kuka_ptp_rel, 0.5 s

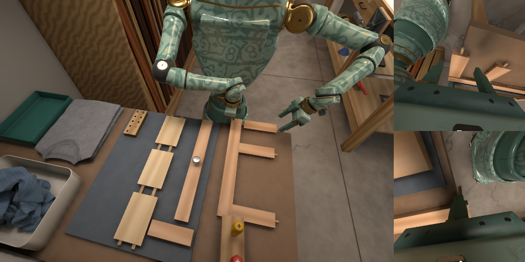R joints 77 4 -101 100 97 -99 39, 337 47 816, 0 -1 -100, -100 -2 0, 0. L joints 17 78 -34 124 111 -69 -38, 336 277 867, 1 -50 -86, 100 3 -1, 72. Torso joints 316. Base. Camera 968 73 1569, -57 -17 -80, -25 97 -3

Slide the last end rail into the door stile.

R: PTP_REL {A1 0.02, A2 -0.05, A3 0.00, A4 -0.04, A5 0.03, A6 -0.02, A7 0.02}
L: PTP_REL {A1 11.27, A2 -5.49, A3 -6.31, A4 5.78, A5 -9.37, A6 -28.73, A7 28.43}
L: GRIP(0.0)
